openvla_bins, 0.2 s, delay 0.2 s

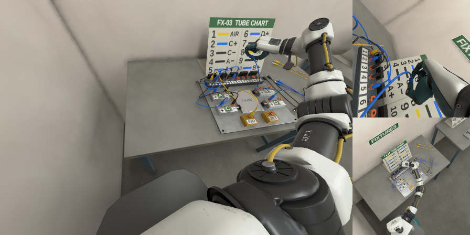R 377 -325 619, -25 -2 97, -82 -53 -22, 2, tips 18 34 106, 19 58 108, 7 45 63, -10 43 56, -22 42 51. Base. Head -27 48. Camera 487, 7 -54 -84

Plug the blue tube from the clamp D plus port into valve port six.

129 131 130 100 117 160 0 128 128 128 128 128 128 128 128 128 128 128 128 128 128 128 128 128 128 128 128
